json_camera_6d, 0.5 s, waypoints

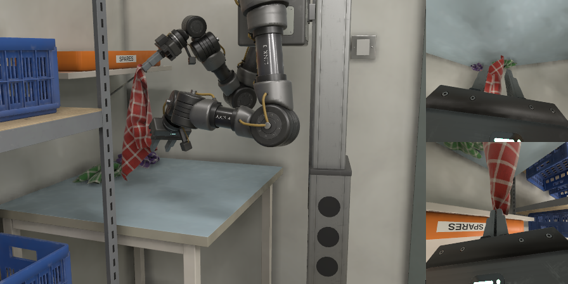R -222 -248 1625, -76 64 -5, 36 37 -86, 2. L -159 16 1492, -37 55 75, -90 -1 -44, 36. Base. Camera 1236, -1 -98 -18
{"right": {"position": [-0.222, -0.248, 1.625], "rotation": [0.537, 0.671, 0.511, 0.360, 0.366, -0.858], "gripper": 0.002}, "left": {"position": [-0.159, 0.016, 1.492], "rotation": [0.231, 0.835, -0.499, -0.899, -0.012, -0.438], "gripper": 0.036}, "base": [0.000, 0.000, 0.000]}

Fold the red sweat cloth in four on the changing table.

{"right": {"position": [-0.218, -0.249, 1.627], "rotation": [0.401, 0.527, 0.749, 0.508, 0.552, -0.661], "gripper": 0.003}, "left": {"position": [-0.174, 0.007, 1.491], "rotation": [0.145, 0.871, -0.470, -0.940, -0.027, -0.340], "gripper": 0.036}, "base": [0.000, 0.000, 0.000]}
